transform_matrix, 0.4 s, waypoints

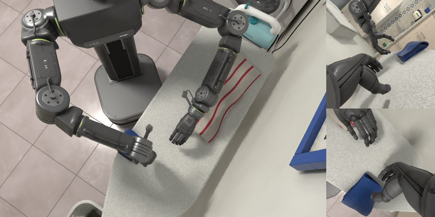R 550 -10 966, -46 -34 -82, 65 49 -57, 43, tips 13 12 104, 17 67 105, 4 67 105, -11 67 102, -23 69 92. L 532 134 930, 26 -47 -85, -54 65 -53, 46, tips 13 -10 104, 18 -68 105, 3 -68 105, -10 -69 102, -23 -71 92. Camera 693 37 2003, -25 8 -96, 31 95 -1
right matrix: -0.602 0.654 -0.458 0.550 0.799 0.495 -0.342 -0.010 0.003 -0.572 -0.820 0.966; gripper: 0.043; thumb: 0.013 0.012 0.104; index: 0.017 0.067 0.105; middle: 0.004 0.067 0.105; ring: -0.011 0.067 0.102; little: -0.023 0.069 0.092
left matrix: -0.797 -0.545 0.262 0.532 -0.599 0.651 -0.466 0.134 0.084 -0.528 -0.845 0.930; gripper: 0.046; thumb: 0.013 -0.010 0.104; index: 0.018 -0.068 0.105; middle: 0.003 -0.068 0.105; ring: -0.010 -0.069 0.102; little: -0.023 -0.071 0.092

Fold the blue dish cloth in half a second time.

right matrix: -0.602 0.673 -0.430 0.552 0.798 0.511 -0.318 -0.008 0.006 -0.535 -0.845 0.971; gripper: 0.042; index: 0.018 0.067 0.106; ring: -0.010 0.066 0.102; little: -0.023 0.068 0.092
left matrix: -0.797 -0.544 0.263 0.532 -0.599 0.652 -0.464 0.134 0.081 -0.527 -0.846 0.930; gripper: 0.045; middle: 0.003 -0.069 0.105
